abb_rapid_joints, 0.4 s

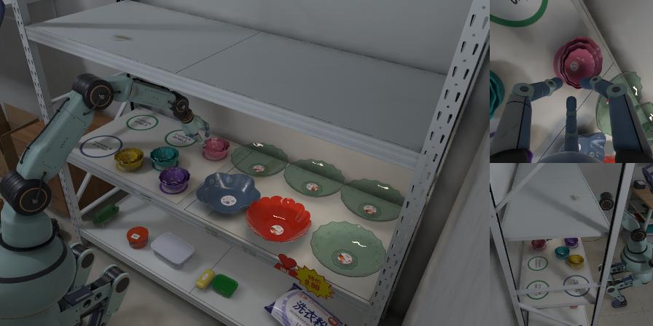R joints 13 29 78 4 30 58, 695 -151 112, 49 -12 -87, 23 -94 26, 32, tips 0 -24 146, 21 12 146, -21 12 147. Torso joints 23. Base. Camera -516 -1087 1070, 70 42 -58, 53 -85 4
MoveAbsJ [12.7,29.1,77.6,4.3,29.5,58.0], vmax, fine, tool0;
g_MoveTo 32.0;
Set_thumb [0.0,-24.0,146.1];
Set_index [20.7,12.2,146.3];
Set_middle [-20.7,12.1,146.6];
Set_torso [23.0];
Set_base [0.0,0.0,0.0];

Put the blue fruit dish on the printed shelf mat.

MoveAbsJ [12.7,29.3,77.3,4.4,29.8,57.8], vmax, fine, tool0;
g_MoveTo 32.1;
Set_index [20.7,12.4,146.2];
Set_middle [-20.8,12.2,146.5];
Set_base [-1.1,-4.7,0.0];
